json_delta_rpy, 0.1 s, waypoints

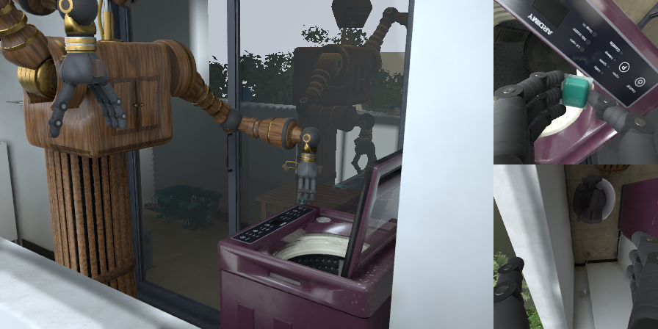R 436 -370 1367, 0 0 -100, 0 100 0, 126, tips 0 -75 145, 23 74 147, 0 74 147, -23 74 147. L 429 552 975, -3 -9 -100, -58 81 -6, 29, tips 0 23 144, 23 -23 147, 0 -24 146, -23 -19 145. Camera 1282 -951 1515, -58 78 -23, 80 60 0

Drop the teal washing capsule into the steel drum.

{"right": {"position": {"x": -0.7, "y": -0.2, "z": 0.6}}, "left": {"position": {"x": 23.4, "y": -9.2, "z": -1.6}, "rotation": {"roll": 0.4, "pitch": -0.6, "yaw": 7.1}, "grip": 0.12, "thumb": {"thumb_x": 0.0, "thumb_y": -5.8, "thumb_z": -1.8}, "index": {"index_x": 0.0, "index_y": 3.7, "index_z": -0.8}, "middle": {"middle_x": 0.0, "middle_y": 3.9, "middle_z": -1.1}, "ring": {"ring_x": 0.0, "ring_y": -0.3, "ring_z": -0.1}}}
